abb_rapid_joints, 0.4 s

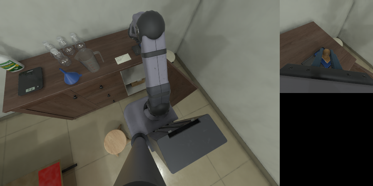R joints 8 33 99 -71 29 99, 624 -208 860, 47 -54 -70, -75 -66 1, 30. Torso joints 687. Camera -8 125 1431, 34 -15 -93, -41 -91 0
MoveAbsJ [8.1,33.5,98.7,-70.9,29.5,99.1], vmax, fine, tool0;
g_MoveTo 29.7;
Set_torso [686.7];

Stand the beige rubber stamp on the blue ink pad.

MoveAbsJ [8.1,34.0,98.4,-71.0,29.4,99.2], vmax, fine, tool0;
g_MoveTo 0.5;
